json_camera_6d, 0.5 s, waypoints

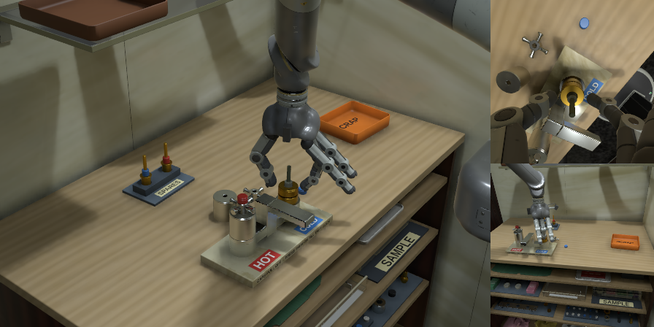R 89 32 1426, 0 86 51, 98 10 -16, 48, tips 0 -37 176, 30 125 157, 0 34 178, -30 125 157. Camera 860, 0 -86 -51
{"arm": {"position": [0.089, 0.032, 1.426], "rotation": [0.191, -0.495, 0.847, 0.982, 0.100, -0.162], "gripper": 0.048, "thumb": [0.000, -0.037, 0.176], "index": [0.030, 0.125, 0.157], "middle": [0.000, 0.034, 0.178], "ring": [-0.030, 0.125, 0.157]}}

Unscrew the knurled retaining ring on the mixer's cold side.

{"arm": {"position": [0.089, 0.043, 1.433], "rotation": [0.190, -0.498, 0.846, 0.982, 0.103, -0.160], "gripper": 0.034, "thumb": [0.000, -0.030, 0.176], "index": [0.030, 0.124, 0.157], "middle": [0.000, 0.026, 0.178], "ring": [-0.030, 0.124, 0.157]}}
